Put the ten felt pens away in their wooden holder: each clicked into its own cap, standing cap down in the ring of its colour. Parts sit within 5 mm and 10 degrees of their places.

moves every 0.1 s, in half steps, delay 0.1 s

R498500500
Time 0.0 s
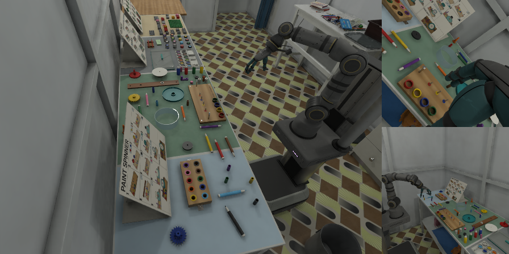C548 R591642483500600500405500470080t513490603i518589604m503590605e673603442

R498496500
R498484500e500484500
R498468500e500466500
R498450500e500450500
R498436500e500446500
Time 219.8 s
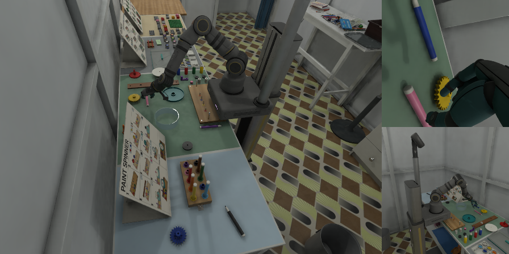C548 R445699490490587549402500480016t513519604i513560606m505536562e517601510

R494522500t500502500i500497500
R488544500500502500500t500504499i500495499m500500499
R488560500t500502500i500497500m500501500
R494560500t500502500i500497499m500500499
R498546500t500505499i501494498m500500498
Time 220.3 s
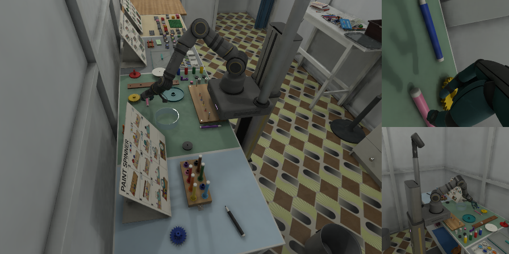C548 R443705490491587549402501481012t513522604i513556605m505536562e513605509

R500532500t500503500i500496500m500500501
R500518502t500503501m500500501
hold
Rt500503500i500497500
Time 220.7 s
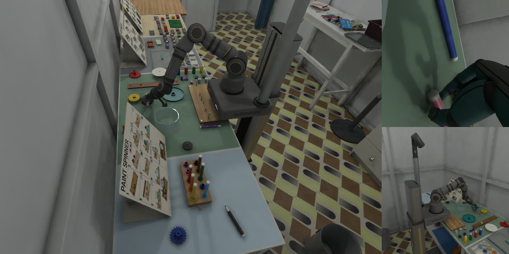C548 R443711490491587549402500481007t513525604i513553605m505537562e511610509

Rt500505500i500496500
Rt500506500i500496500
Rt500501500i500499500
Rt501505498i501495498m500500499
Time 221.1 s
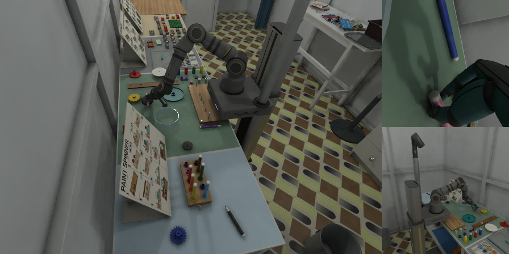C548 R443711490491587549402500481003t512528605i513551606m505537562e511610509

Rt502509496i502490496m500500497
R500492500t502512496i502488496
R500476500m500500497
R502452496498500500500t501509497i502491497m500500497
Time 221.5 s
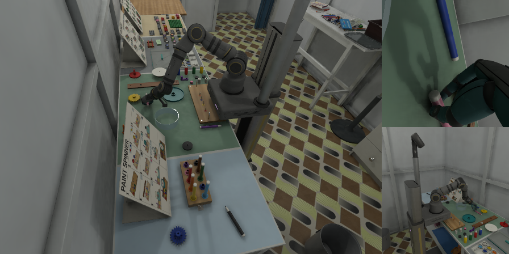C548 R443711490491587549402500481002t513529604i513550605m505537560e511610509

R506428488496500498500t501506498i501495498e532452508
R516412472490498496500t500504499i500496499m500500497
R527404448482494490500
R539406426474492486500t501506498i501494498
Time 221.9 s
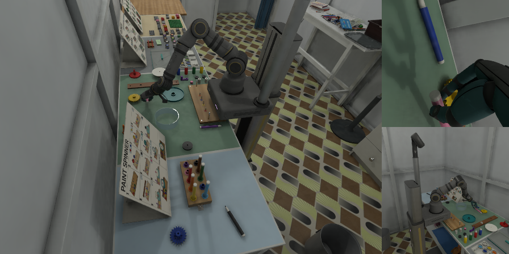C548 R444701488491588547402501481003t513528604i514550605m506537557e515603510

R547414407466490482500t501507498i501492498m500501498
R553426397462488480500t501509497i501492497
R555436391460488480500t501510497i501491497m500501498e536470510
R557446387460488478500t501511497i502490496
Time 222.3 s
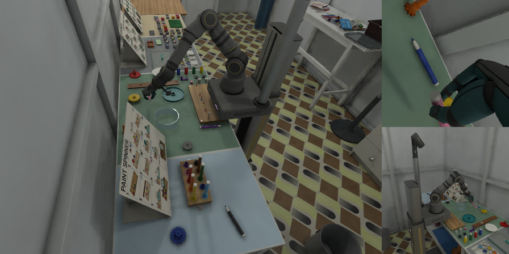C548 R451687474497595531403505475003t513528604i513550605m506538554e524593509

R559452385460488478500i502489496
R559458383458488478500m500500499
R561462381458486479500t501512496e494512520
R561466381456486477500
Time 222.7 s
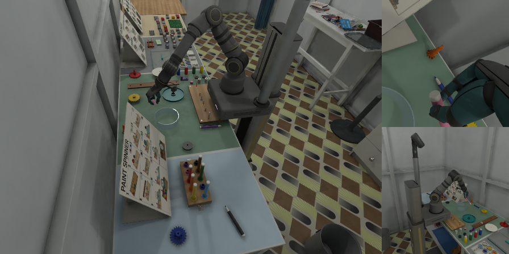C548 R461679454506599509406509467003t513528604i514549605m506538553e528590511

R559468381456486477500
R559470381456488477500
R559474381456488479500
R561478381456488479500e460540498
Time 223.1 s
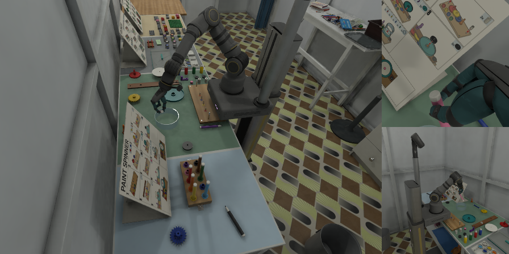C548 R472673433519597486411512457002t513529604i513549605m506538553e525594514

R561480381456486479500
R561482381456486477500
R559484381456486479500
R561486379458488479500
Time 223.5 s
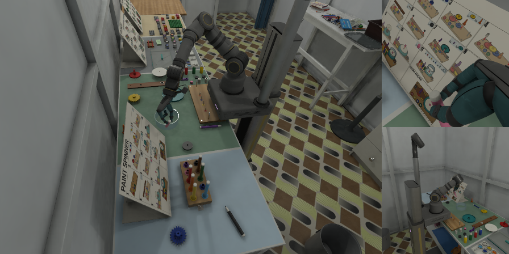C548 R483670412533588465416510447002t513529604i513549605m506538553e518600512

R561490379458488479500
R561492381458488479500
R559498383456488479500
R555500391460488480500
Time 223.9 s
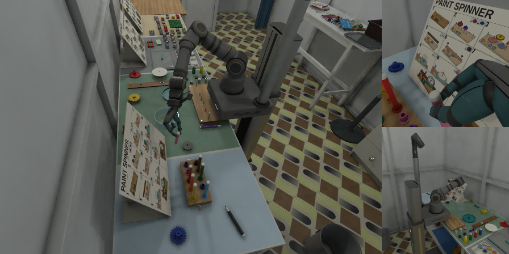C548 R493667391546572448421507439002t513529604i513549605m506538553e511609505

R547506405466490482500
R535512428474492486500
R525518452480496490500
R514518472
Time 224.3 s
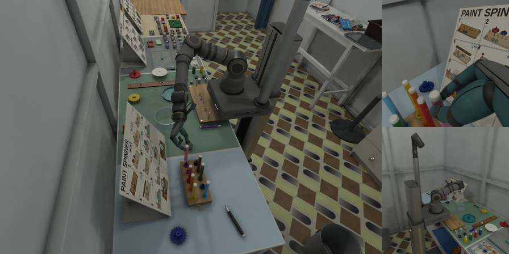C548 R502667374557555438426502433002t513529604i513549605m506538553e505621496

R508512488494500498500t501507498i501493498
Rt501504499i500496499m500500501
hold
Rm500499502
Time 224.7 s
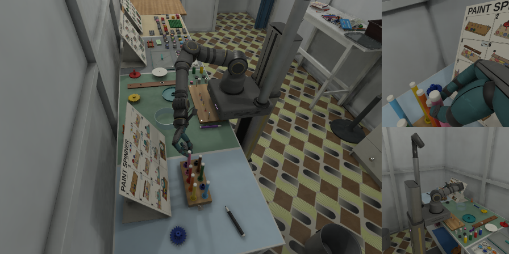C548 R504669370559550436426500433003t513528604i513550605m506538553e504626493

hold
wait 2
R498496502
hold
hold
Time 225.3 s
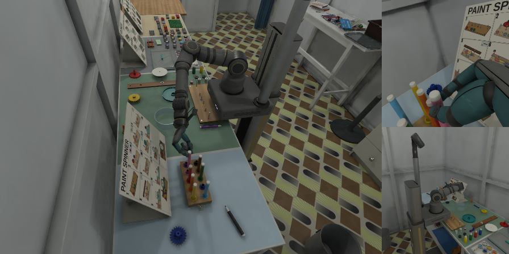C548 R504669370558550436426500433003t513528604i513550605m506537555e504625493

hold
R500510504500500504500
R502520506500500508500
R502530506
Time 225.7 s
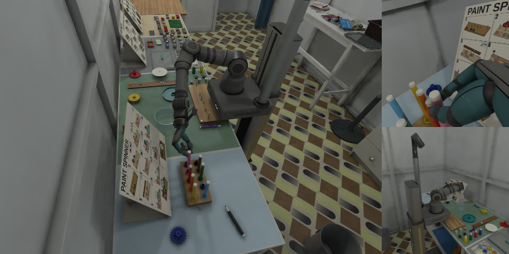C548 R504670370558551436426500433003t513528604i513550605m506537555e504625493

R502532504
R500524502
hold
hold
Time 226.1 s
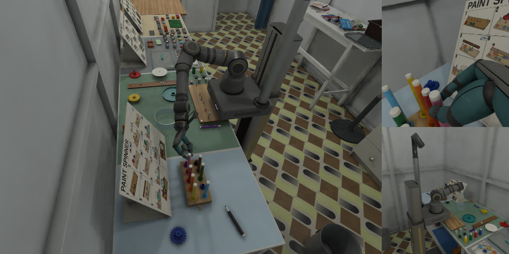C548 R504675371557552436426498433003t513528604i513550605m506537555e504625492

hold
R498506500502500500500t500506498i501493498m500500501
R498514500502500502500t501511497i502489496
R498520500t501513496i502487495m500500499
R500520500t501514496i502487495m500501498
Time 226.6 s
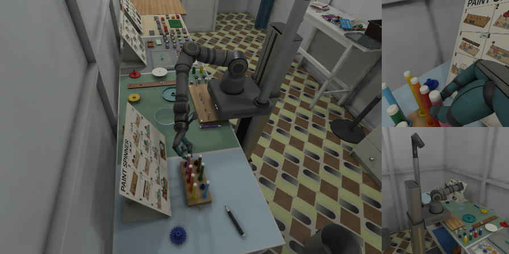C548 R504677371556553437426498433002t513528604i513550605m506537555e504626492

R500518502
R500516502
R500514502
R500512502
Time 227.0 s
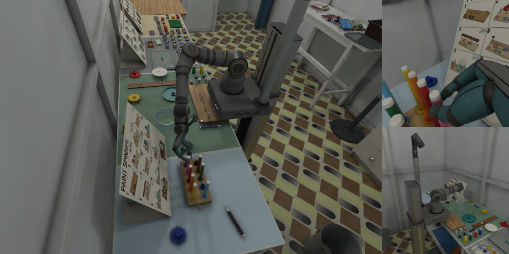C548 R504680370556553437426498433002t513529604i513549605m506538553e504627491

R500514502t501516494i503484494
R500516502t501519492i504481492
R500516500t501522491i504478490
R500518500t500524489i505476488
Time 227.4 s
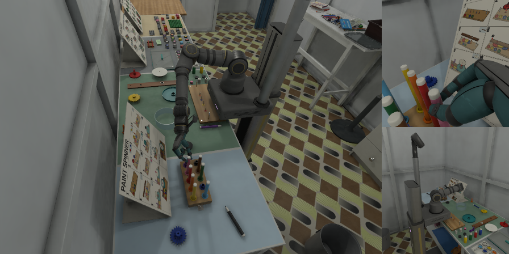C548 R504680371556553436426497433002t515529604i513549605m506538553e503628491

Rt500527487i505474486
R500514502t500528486i505473485m500500499
R500504502
R500494502
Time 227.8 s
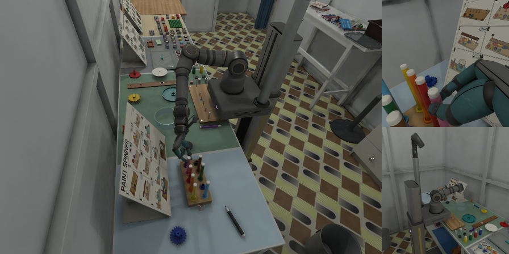C548 R504681370556553436426497433001t516530604i514549605m506538553e503629491

R500484500
R502478500
Rt500525488i504475487
R500488502t500517493i503482492
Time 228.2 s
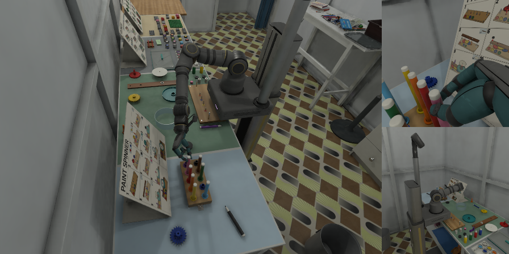C548 R504679370556553437426498433001t513530604i514549605m506538552e504627491

Rt500512496i502487495
hold
hold
R500506502
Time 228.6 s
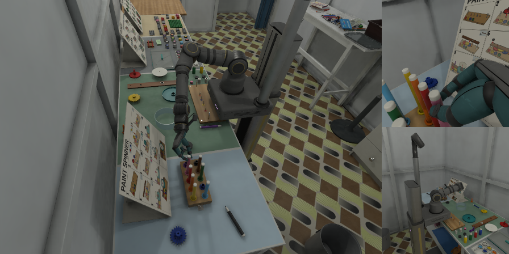C548 R504678370556553437426498433002t513528604i514549605m506538552e504626491

R500514502500500498500t500510497i501490497
R500514502t500504499i500497499
Rt500499500i500501500
R500502500t500499500
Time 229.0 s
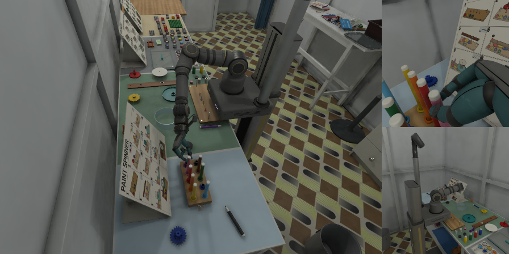C548 R504680371557553437426499433003t513528604i514550605m506538552e503628491

Rt500498500i500501500
Rt500497500i500502500
Rt500493500i500506500m500500502
R500498502t500493500i500508500m500499505
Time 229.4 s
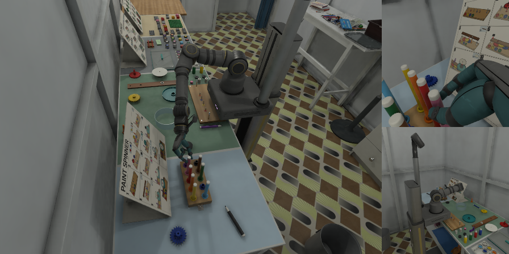C548 R504680370557553437426499433007t513525605i514552605m506538552e503628491

Ri499506500
Rm500500505
Rm499500505
hold
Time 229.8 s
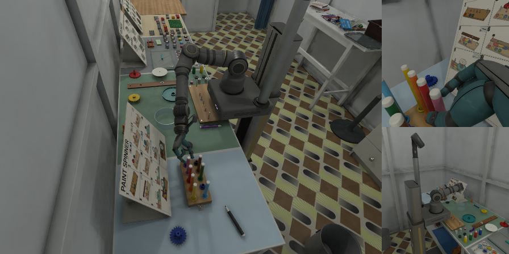C548 R504680370557553437426499433016t513519605i513559605m506537558e503628491

hold
Rm500500502
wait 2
R500482504
R500466508
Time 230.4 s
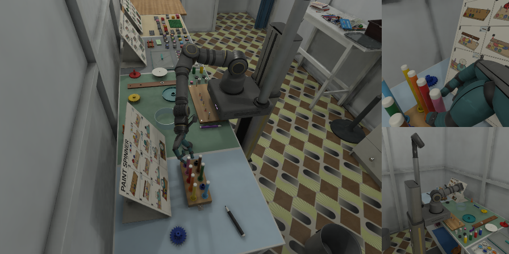C548 R504680370557553437426499433016t513519605i513560605m505537562e503628491

R500448528502502502500
R499442552504506504500
R495452590508510506500
R491470618512514506500
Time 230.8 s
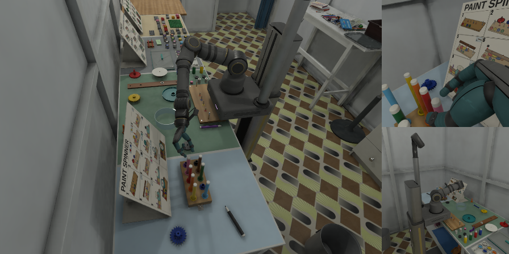C548 R504672375555554436425498434016t513519605i513560605m505537562e505621494

R484490634514518506500e557404581
R476504638516518506500e557426585
R466514636516518506500e551454587
R456518635516516506500e543482595
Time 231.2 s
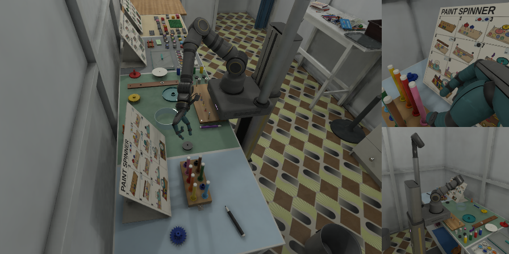C548 R501670397546561436418500442016t513519605i513560605m505537562e514604507

R448522631516516506500e535506600
R439524627514516506500e531524600
R429526623514518506500e525542600
R423528617514516506500e523552594
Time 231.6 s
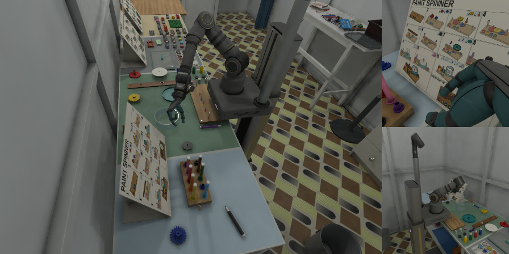C548 R492674419537568437413502451016t513519605i513560605m505537562e521602523

R417528611514516506500e521560584
R411530607514516506500
R407530603514516506500
R403530599514514506500
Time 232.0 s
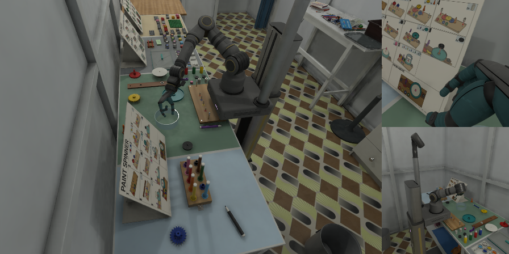C548 R477679437529574440409502459016t513519605i513560605m505537562e524612537

R399530595512514506500
R397530591512514506500
R393532587512514506500
R391532583512514506500e484552502
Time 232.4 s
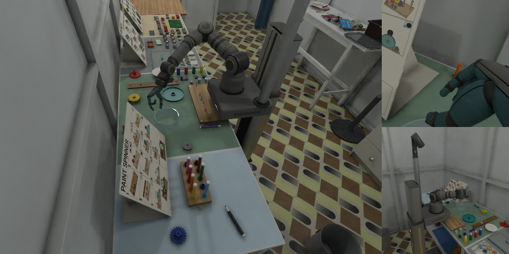C548 R460685454522579443406502467016t513519605i513560605m505537562e526622544

R389534579512514504500e478554494
R387534577510514504500
R387534573510514504500
R389534569510512506500
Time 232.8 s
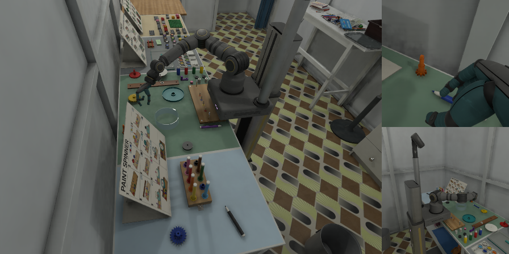C548 R442690467516583447403502474016t513519605i513560605m505537562e522631544

R403532557510510506500
R419530547508508504500
R442528531506508504500
R460526520
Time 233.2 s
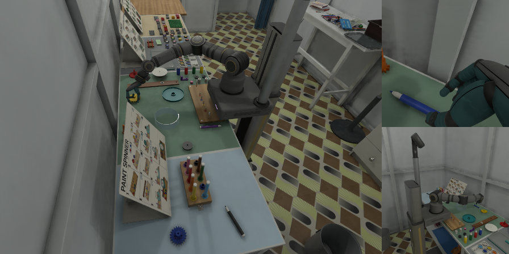C548 R426696477512586450402501479016t513519605i513560605m505537562e517639538

R480520510
hold
hold
hold
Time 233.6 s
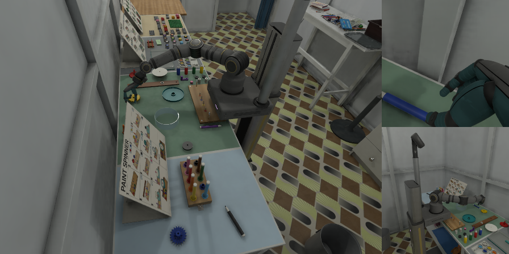C548 R422699479510586451402500481016t513519605i513560605m505537562e514642535

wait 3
R500498498
hold
hold
R500500498
hold
hold
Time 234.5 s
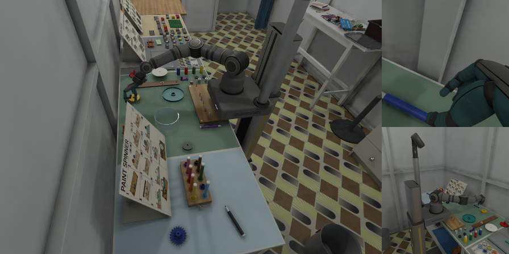C548 R422699478509587451402500481016t513519605i513560605m505537562e514642535

R500524498t500502500i500498500
R500546498500498500500t500506499i500494499m500500499
R500562498t500502500i500499500m500499500e498542490
R500558500t500505499i500495499m500500499e498542490
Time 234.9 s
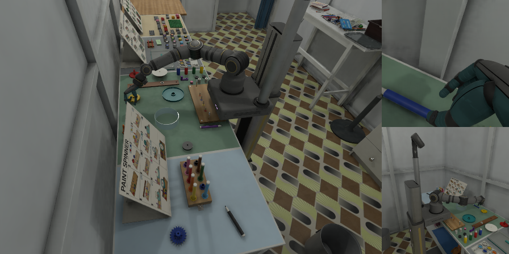C548 R422704478510587451402500481012t513522604i513556605m505537562e514644535

R502546500t500501500i500499500m500500501
R502532500t500503500i500496500
R500518500t500502501
Rt500503500i500497500
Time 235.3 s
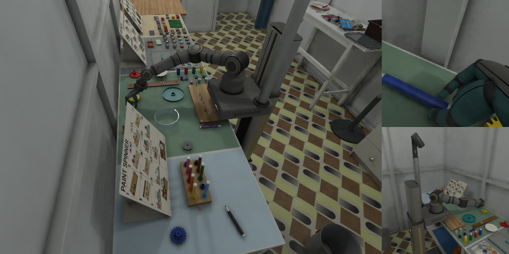C548 R422711478510586451402500480008t513524604i513554605m505536562e514650533

Rt499504500i500496500
Rt499505500i500496500
Ri500496500
Rt499506499
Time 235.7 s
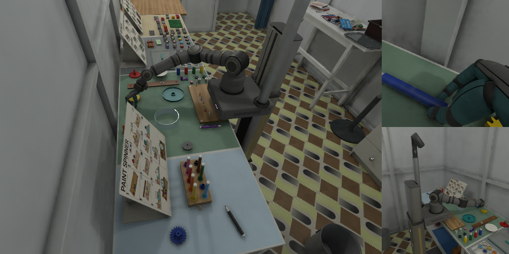C548 R422711478510586451402500480005t514526605i513550605m505536563e514650533

Rt499505498i501497499m500500499
Rt499510497i501492497m500500498
R500494498t500513495i502488495m500500497
R500478500t500513496i502489496
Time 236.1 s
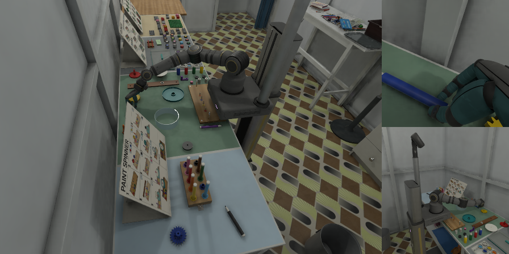C548 R422711478510586451402500480003t514527605i513549605m505537561e514650533

R500454498m500500497
R502430498t500508498i501493498
R506406492502498502500t500505499i500496499m500500497
R514386484504496506500e512430520
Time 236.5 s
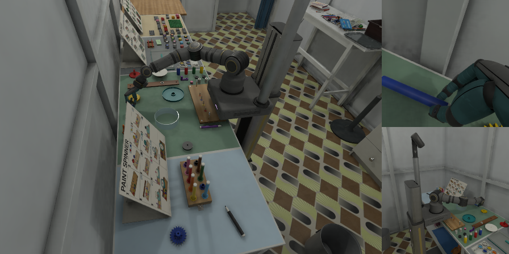C548 R422704478510587451402500480002t513528604i513549605m505537558e514646534

R524374470506492510500i501495498m500500497
R535374456510488514500t500507498i501493498
R545380443512484516500t500508498i501492498
R553390431514482520500t501510497i501491497m500501498e524410500
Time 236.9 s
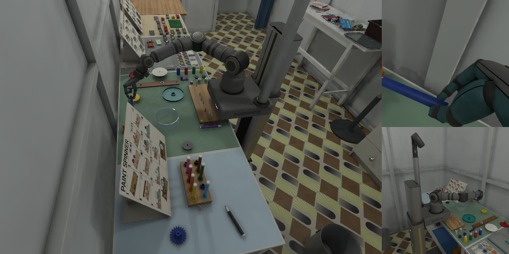C548 R426684473506589455403495476003t513528605i513550605m505537555e516633537

R561398423516480522500t501511497i501490497
R567406415518478526500t501512496i502489496m500501498
R571414409520476526500i502489496
R575422407520476528500e530410464
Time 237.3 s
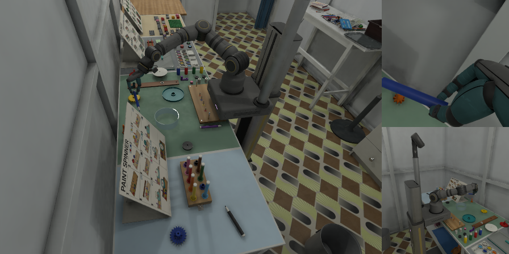C548 R436667460498594465408485464003t513528604i513549605m505538553e520617536

R577428403520474528500
R581434401520474530500t502512496
R583440399522474530500
R583444397522474530500t501508498i501492497e539422434
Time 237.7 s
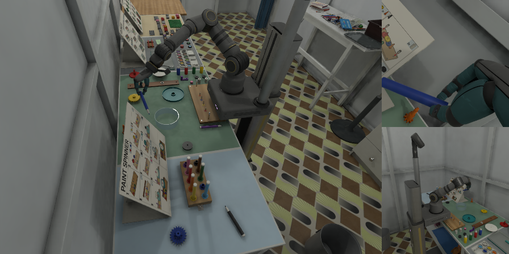C548 R448655444487596476418476449003t513528604i513549605m505538553e526601529

R583448397522472532500t501506498i501493497e537434434
R585452395522472532500t501505499i501495498m500500501e537444434
R585458397522472532500m500499501
R585462395522472532500m500499502
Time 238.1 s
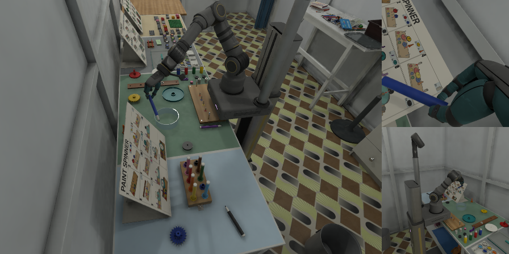C548 R462646427472595485432470433004t514527605i513550605m505538553e533589518

R585466397522472532500
R585468397522472532500e523474434
R585472397522474532500e515482436
R585476397522474532500e507490436
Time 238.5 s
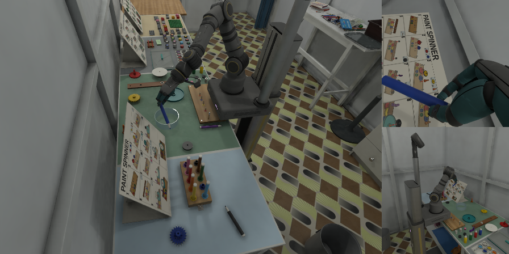C548 R476640410457590492450469419003t514528605i514550605m505537555e538582506

R585480397522474532500e499498434
R585486399522472532500e491506432
R583490399522472532500e483514428
R583496399522472532500e479520424
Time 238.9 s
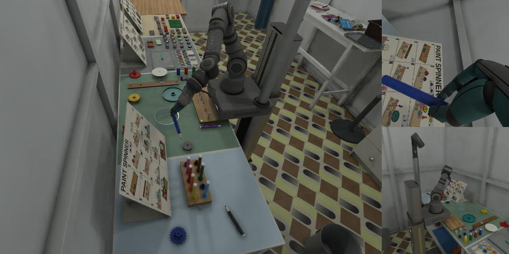C548 R490637393442581496469473409003t514528605i514550605m505537555e539582495

R583502399522472534500e479528416
R585510399522472534500e481534410
R585520401522472534500e487542404
R585530401522472532500t500506498e493548400
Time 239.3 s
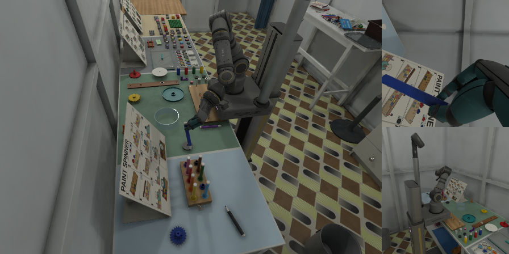C548 R503637375428569496488482402003t514528605i514550605m505537555e535586481

R581546405522474530500t501507498i501493498
R577566409520474528500t501509497i501492497m500500499
R565586423516478526500t501510497i501490497
R549606441512482520500t501511497i502489497m500501498
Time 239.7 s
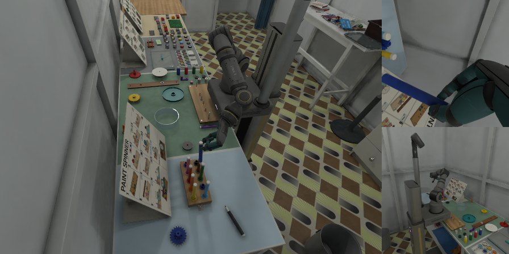C548 R516645359418556492505494400002t514528604i513550605m505537554e534594464

R532610464508488514500t501512496i502488496
R518602482
R506582494e494544468
R502562500t500508498i501492497e492534480
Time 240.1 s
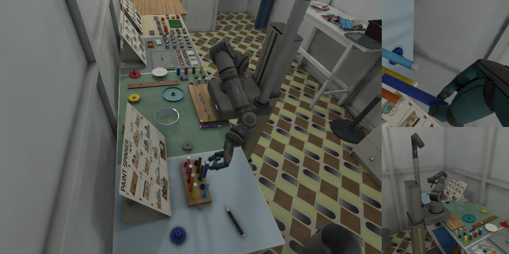C548 R522663352414550490512500401002t514528604i513549605m505538553e536604452

R500540502t500504499i501495499e492524488
R500522502i501495498m500499501
Rm500499502
hold
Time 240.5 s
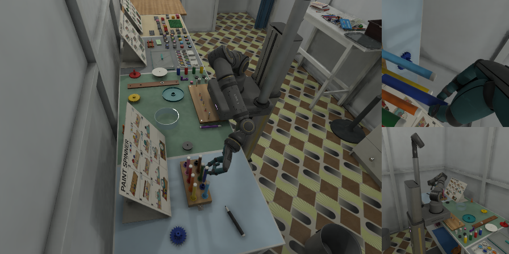C548 R522670352414550489512500401003t514528605i514550605m505537553e535609450

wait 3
R498498502
hold
R498498504
hold
hold
